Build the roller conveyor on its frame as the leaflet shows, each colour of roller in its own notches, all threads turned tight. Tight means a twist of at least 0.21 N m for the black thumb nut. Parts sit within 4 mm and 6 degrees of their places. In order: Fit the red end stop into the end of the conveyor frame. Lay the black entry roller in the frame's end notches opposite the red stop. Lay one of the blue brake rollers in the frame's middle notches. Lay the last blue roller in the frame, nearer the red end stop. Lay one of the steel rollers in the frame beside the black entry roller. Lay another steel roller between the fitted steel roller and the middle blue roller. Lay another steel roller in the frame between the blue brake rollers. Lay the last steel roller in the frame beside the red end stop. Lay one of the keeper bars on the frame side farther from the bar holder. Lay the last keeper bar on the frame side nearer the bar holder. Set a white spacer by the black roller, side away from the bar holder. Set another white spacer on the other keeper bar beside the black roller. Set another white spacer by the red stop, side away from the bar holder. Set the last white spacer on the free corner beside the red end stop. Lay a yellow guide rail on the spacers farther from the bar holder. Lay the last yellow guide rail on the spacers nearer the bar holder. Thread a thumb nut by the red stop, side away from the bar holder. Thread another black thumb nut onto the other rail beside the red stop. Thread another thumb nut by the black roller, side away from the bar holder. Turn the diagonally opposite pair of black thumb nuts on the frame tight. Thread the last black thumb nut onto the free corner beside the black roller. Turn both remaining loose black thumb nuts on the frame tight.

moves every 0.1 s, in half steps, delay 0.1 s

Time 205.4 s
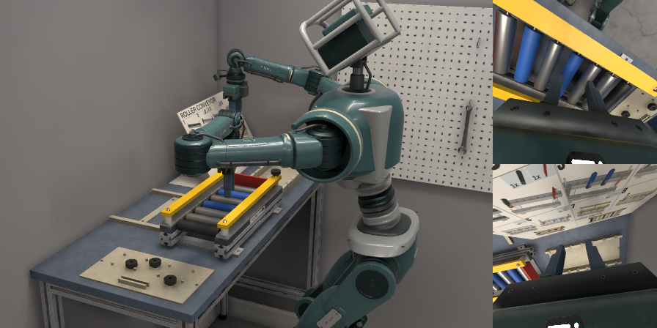C521 R495653764501600502542498591038e567617761 L491674641502600502493502400042e473619567

L437516427498412501500
L438514429500412500500
L438514429500414500500
L438514429500414500500
L438516429500412500500
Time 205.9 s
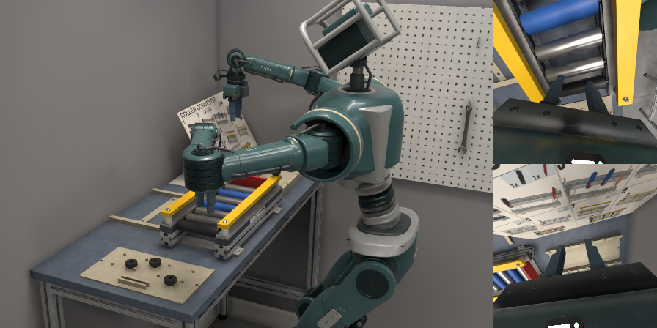C521 R495653764501600502542498591038e567617761 L473679620501600502573501432042e483621543

L437516427500412500500e531496453
L438514429497414499500
L440512433498418501500
L444514435500422500500
L448516439500428500500
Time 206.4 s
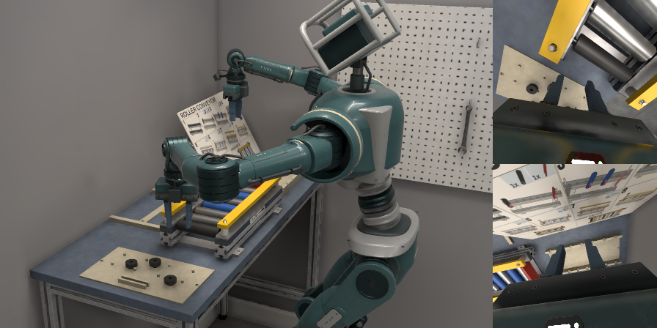C521 R495653764501600502542498591038e567617761 L458682603500600501600500497042e489621534

L454518445500434500500
L461524453498438501500
L468532463498444501500
L479530475500462500500
L490524490500482500500
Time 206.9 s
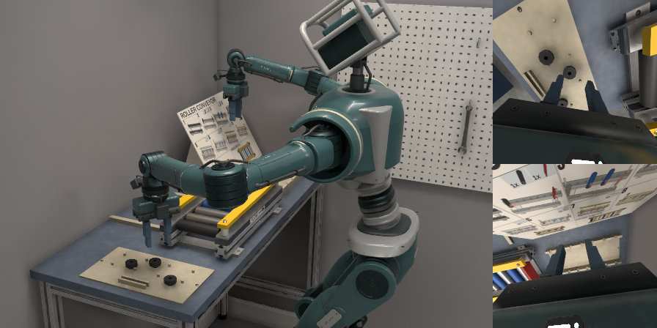C521 R495653764501600502542498591038e567617761 L447688589500600501584499555042e493622530

L496516497
L500508500
hold
hold
hold
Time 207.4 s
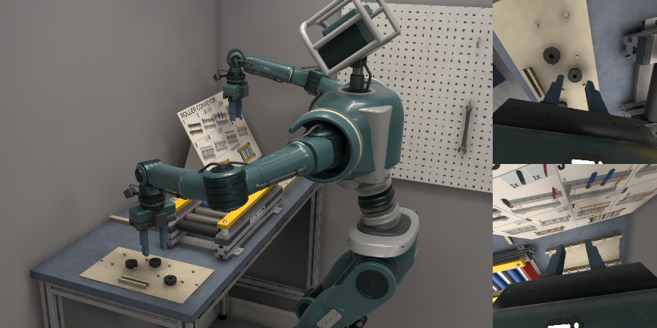C521 R495653764501600502542498591038e567617761 L445692588500600501579499561042e493623530

L500518500
L500536500
L501540502
L499534503
L500522500
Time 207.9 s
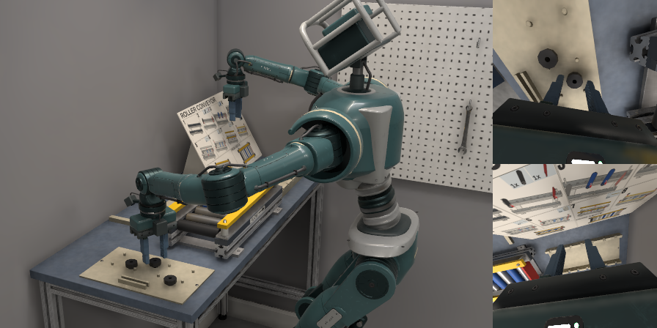C521 R495653764501600502542498591038e567617761 L445700588501600501579499561042e492626532

L499512498
L500506500
hold
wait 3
L500500500500500500460
L500500500500500500460
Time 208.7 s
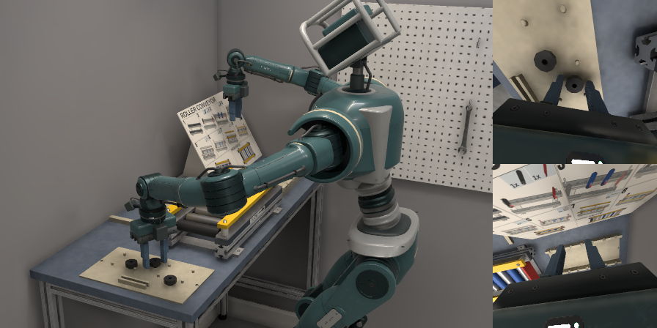C521 R495653764501600502542498591038e567617761 L445701588500600501579499561042e492626532

L500500500500500500460
hold
hold
hold
L500486500500498500500
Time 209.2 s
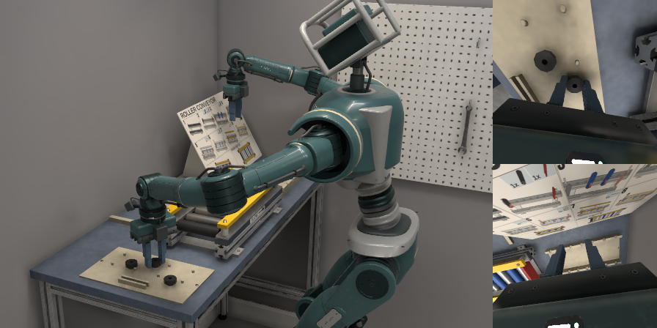C521 R495653764501600502542498591038e567617761 L445701588500600501579499561029e492626532

L500462500500496500500e503480494
L500436500500488500500
L502414504500472500500
L510406518500460500500
L515408540500454500500
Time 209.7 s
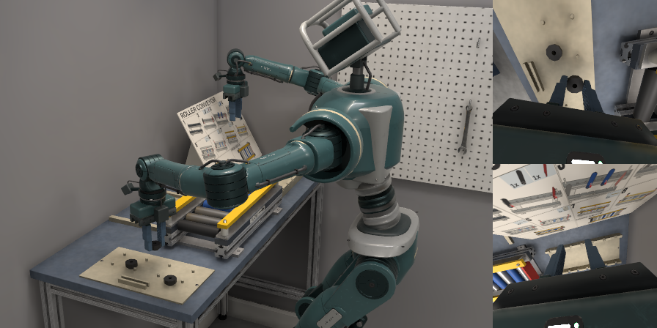C521 R495653764501600502542498591038e567617761 L446686589500600501569499572029e493622530

L524426564499452498500
L533452585499454498500
L537476596498454501500
L538490602500452500500
Re500498500 L539494604500452500500e458492569
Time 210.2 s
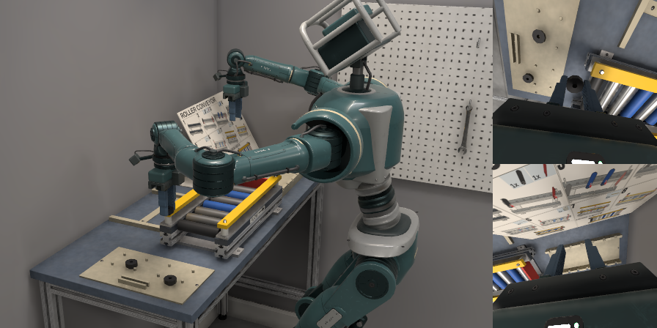C521 R495653764501600502542498591038e567617761 L454672611500600500529500596029e484619542

L541496603500452500500e461488574
L540496601500452500500
L538496602502452499500
L538496602502454499500
L540498601500454500500
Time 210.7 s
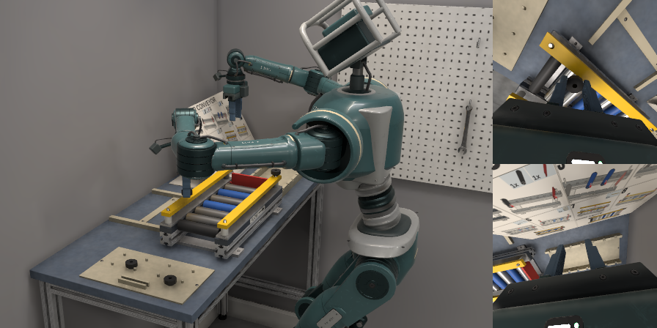C521 R495653764501600502542498591038e567617761 L465671639501600500486501599029e474617564

L540496601500452500500
L540496601501452502500
L540496601501452502500
L539496604500452500500
L538494602502454499500
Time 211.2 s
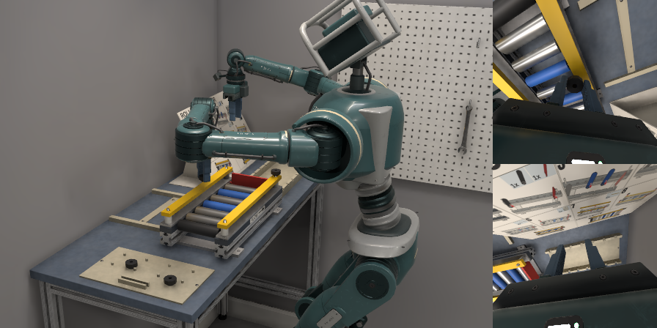C521 R495653764501600502542498591038e567617761 L474670663501600499449501586029e472617586

L538494602503454501500
L535496593503456501500
L532496578500464500500
L524498564500470500500
L520498553501476502500
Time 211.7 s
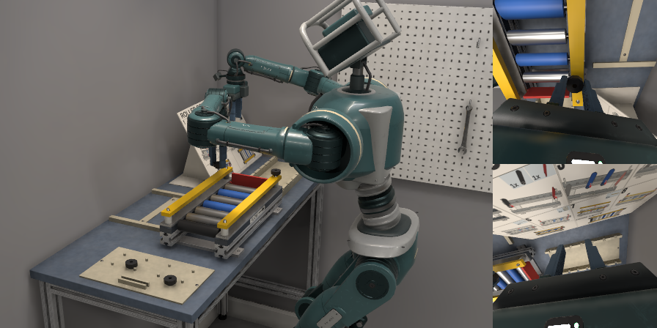C521 R495653764501600502542498591038e567617761 L484669689502600499419502559029e478616614

L516500546501480502500
L517500543500480500500
L516504541502480499500
L515510540502482499500
L512512530500488500500
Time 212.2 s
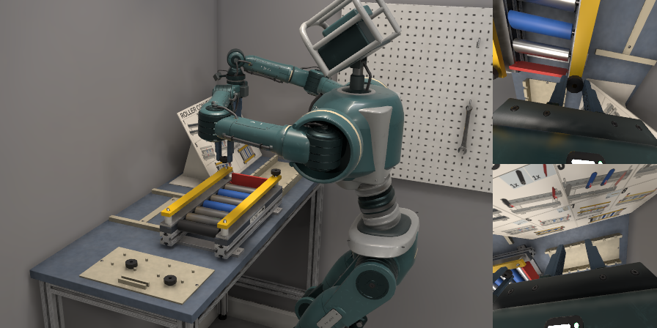C521 R495653764501600502542498591038e567617761 L489670701502600500410502543029e484616626

L507512517
L501508506
L501506502
hold
hold
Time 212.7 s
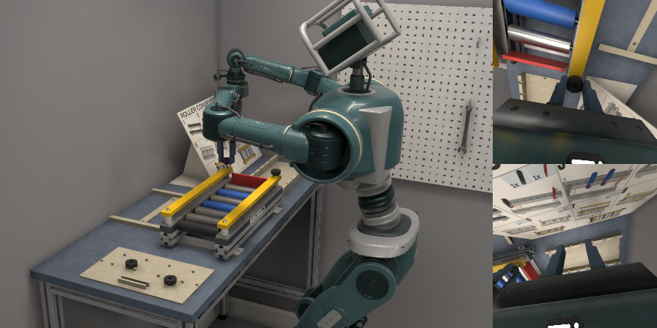C521 R495653764501600502542498591038e567617761 L490672703502600500409502541029e485617628

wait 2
L498502501
L498506501
L500510500501500502500
L499510498
L499510498
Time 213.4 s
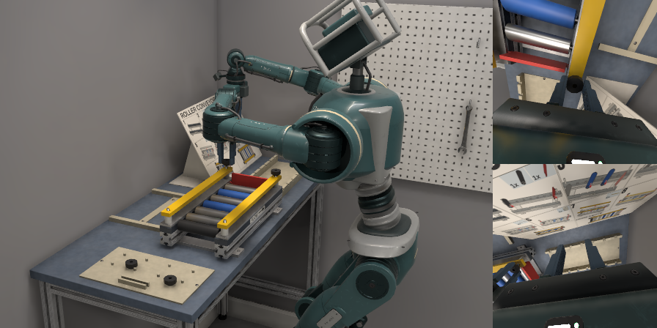C521 R495653764501600502542498591038e567617761 L489673703501600500409501541029e485618628

L500510500
L501508502
hold
L500500500500500500500
hold
hold
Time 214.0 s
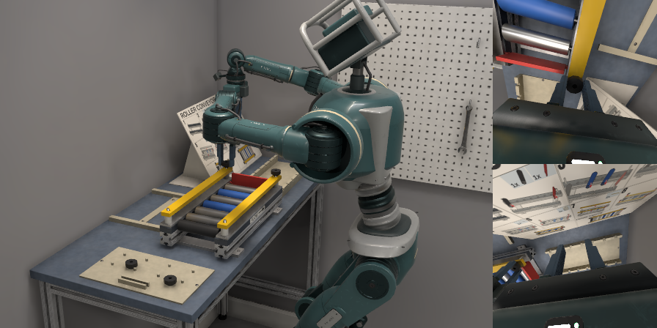C521 R495653764501600502542498591038e567617761 L489674703501600500409501541029e485618628

hold
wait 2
L501500502501514497500
L501502502501536497500
L501502502501568497500
L501502502501596497500
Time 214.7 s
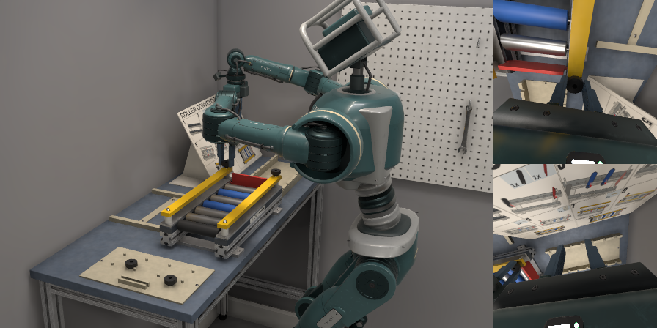C521 R495653764501600502542498591038e567617761 L489674703501600500423501564029e485618628

L502502499499608498500
L502502499499608498500
L502502499498608496500
L502502499496608497500
L502502499496608497500
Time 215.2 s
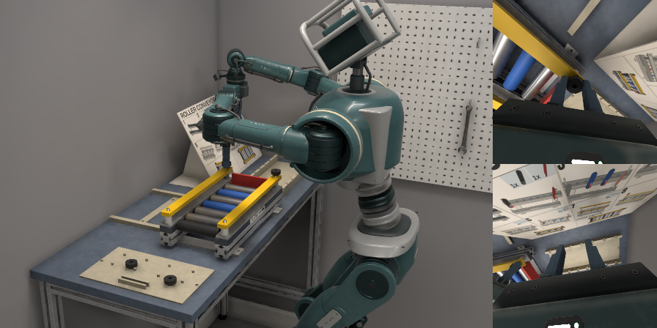C521 R495653764501600502542498591038e567617761 L489674703501600500501500600029e485618628

L502502499496606497500
L501502497497606499500
L501502497497608499500
L501502497496608500500
L501502497496606500500
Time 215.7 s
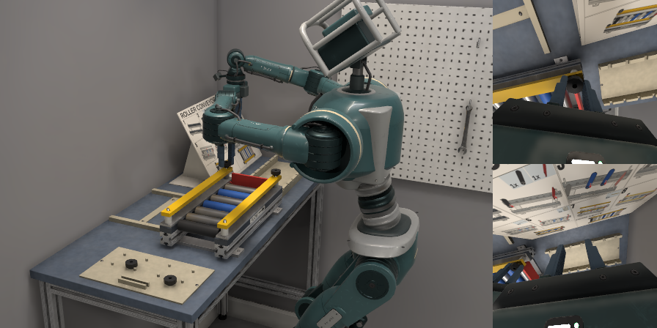C521 R495653764501600502542498591038e567617761 L489675704501600500589499546029e485619628

L500502496496606502500
L500502496496608502500
L500502496496608502500
L498502496496606502500
L498502496496606502500
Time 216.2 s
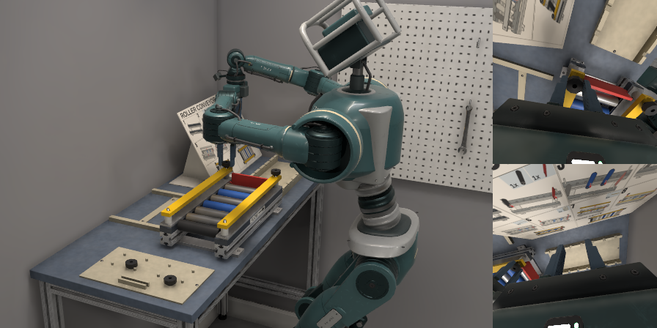C521 R495653764501600502542498591038e567617761 L490675704501600500588499453029e485619628

L498502496499608503500
L498500496499608503500
L496500497499606503500
L496500497499606503500
L496498497499608503500
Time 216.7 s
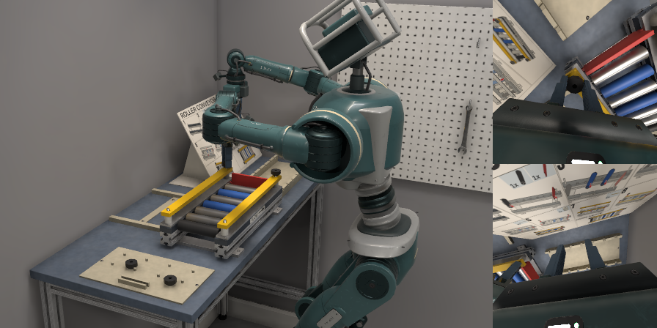C521 R495653764501600502542498591038e567617761 L490675703501600500510500400029e485619628

L497498499499608503500
L497498499501606502500
L497498499501606502500
L497496499501608502500
L498496501500608500500
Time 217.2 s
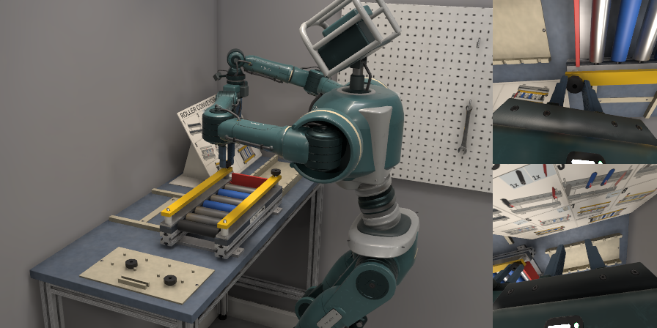C521 R495653764501600502542498591038e567617761 L490675703501600501429501429029e485619628

L498496501500600500500
L498496501501562502500
L498496501500524500500
hold
hold
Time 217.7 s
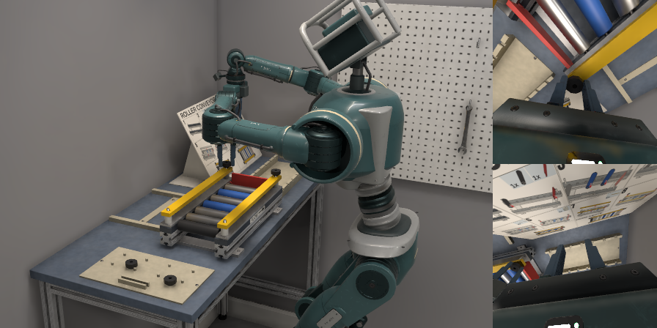C521 R495653764501600502542498591038e567617761 L489675703501600501402501480029e485619628

L500500500500500500500
hold
hold
hold
L500500500500500500513
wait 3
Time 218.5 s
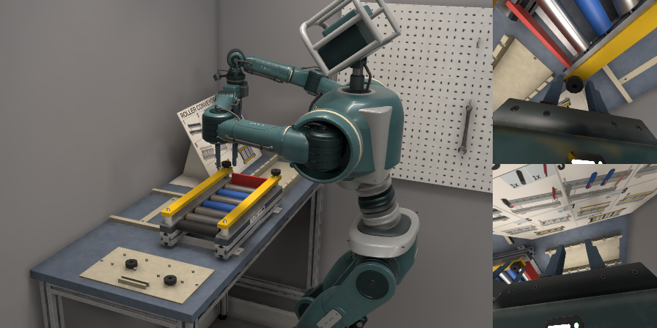C521 R495653764501600502542498591038e567617761 L489675703501600501402501480042e485619628

L500498500
L500480500500494500500
L498454496501488502500
L494446476501470502500
L489454451500448500500
L482478430499432498500
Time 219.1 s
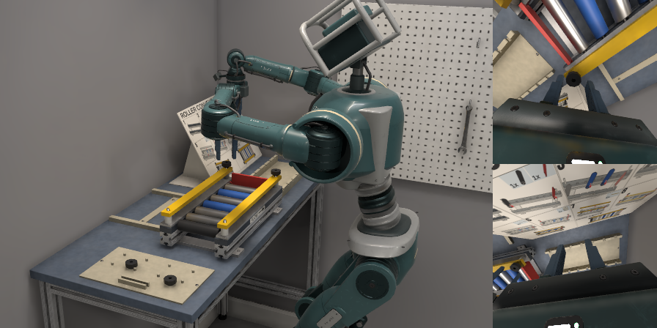C521 R495653764501600502542498591038e567617761 L489666700500600501406501465042e482613622

L479502416499424498500
L477516405500418500500
L477518401500414500500
L478518398499412498500
L478518398499412498500
